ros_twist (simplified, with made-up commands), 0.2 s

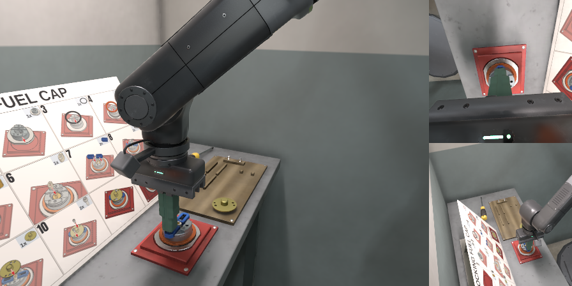R 569 172 50, 0 0 -100, 98 19 0, 0. Base. Camera 295 455 344, 51 -78 -35, -83 -56 2

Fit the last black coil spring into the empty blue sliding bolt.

twist: {linear: {x: 0.001, y: -0.003, z: -0.021}, angular: {x: 0.00, y: 0.00, z: 0.00}}
gripper: {position: 0.000}
cmd_vel: {linear: {x: 0.000, y: 0.000}, angular: {z: 0.00}}
